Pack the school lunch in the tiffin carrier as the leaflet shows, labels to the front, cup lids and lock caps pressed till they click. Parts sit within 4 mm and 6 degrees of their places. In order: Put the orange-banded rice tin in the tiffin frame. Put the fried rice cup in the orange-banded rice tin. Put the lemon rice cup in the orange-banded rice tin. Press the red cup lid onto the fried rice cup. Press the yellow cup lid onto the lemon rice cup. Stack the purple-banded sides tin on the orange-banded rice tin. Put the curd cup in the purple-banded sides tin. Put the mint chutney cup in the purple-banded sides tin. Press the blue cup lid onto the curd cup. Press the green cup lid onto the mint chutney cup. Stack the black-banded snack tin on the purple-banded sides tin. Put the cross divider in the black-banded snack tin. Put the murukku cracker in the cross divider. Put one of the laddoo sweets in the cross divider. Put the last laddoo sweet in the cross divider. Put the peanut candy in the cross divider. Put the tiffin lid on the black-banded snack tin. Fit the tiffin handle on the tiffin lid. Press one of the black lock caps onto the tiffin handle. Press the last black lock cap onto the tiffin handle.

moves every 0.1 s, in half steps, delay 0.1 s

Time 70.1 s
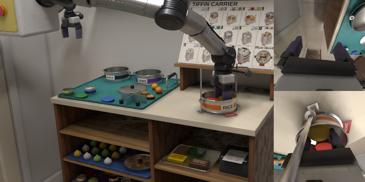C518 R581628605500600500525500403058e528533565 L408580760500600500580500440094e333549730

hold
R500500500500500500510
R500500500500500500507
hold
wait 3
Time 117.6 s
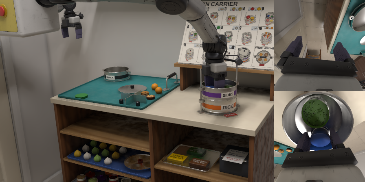C518 R571615601500600500536500407064e528519553 L408580760500600500580500440094e333549730

hold
R500496500
R500470500
R500438500
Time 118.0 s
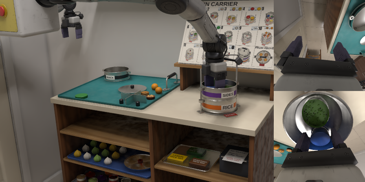C518 R571613601500600500536500407065e528518551 L408580760500600500580500440094e333549730

R499412502
R493400508
R477410526500496500500
R457430547499492502500
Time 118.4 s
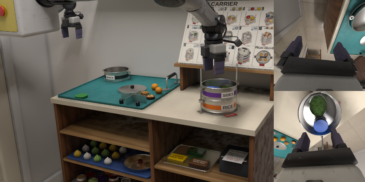C518 R569593604501600500537500407065e525512543 L408580760500600500580500440094e333549730

R439458564499490502500
R428486575500488500500
R423502578500488500500e516492541
R420510576499488502508e516490547
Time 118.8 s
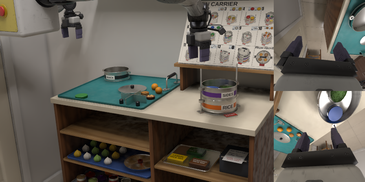C518 R553588619500600500545500411065e527511548 L408580760500600500580500440094e333549730

R418512569500488500500
R411516563500488500500
R406518555499488502500
R405518550501488503500
